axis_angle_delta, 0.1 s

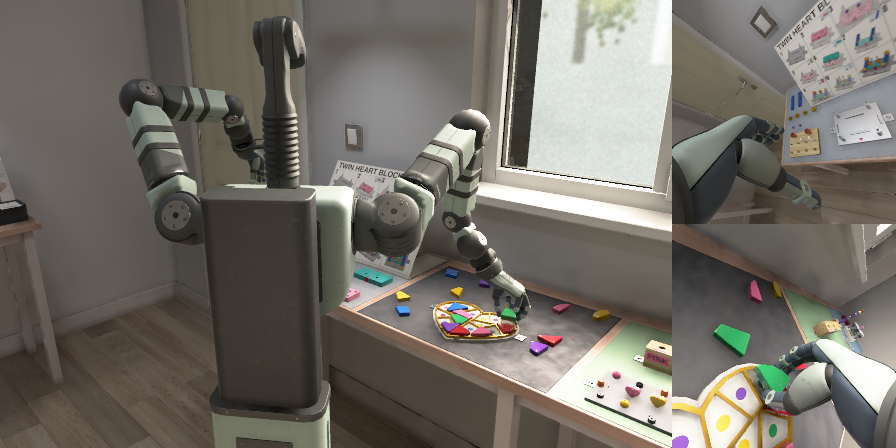R 316 -483 40, -1 0 -100, -16 -99 0, 29, tips 13 18 104, 20 58 105, 6 61 105, -9 36 48. L 524 203 307, 0 0 -100, -100 0 0, 81, tips 13 10 103, 18 -89 104, 3 -89 105, -11 -90 102. Base. Camera -914 -262 661, 94 16 -31, 16 -99 -2

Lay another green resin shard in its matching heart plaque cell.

right position: -0.1 0.0 -0.2; rotation: 0.02 -0.88 0.47 1.1; gripper: 1.4; thumb: 0.1 0.7 -0.1; index: 0.0 -0.2 -0.1; middle: 0.0 -0.4 -0.1; ring: 0.0 0.0 0.0
left position: 0.0 0.0 0.0; rotation: -0.37 -0.93 -0.01 0.1
base: 0.0 0.0 0.0
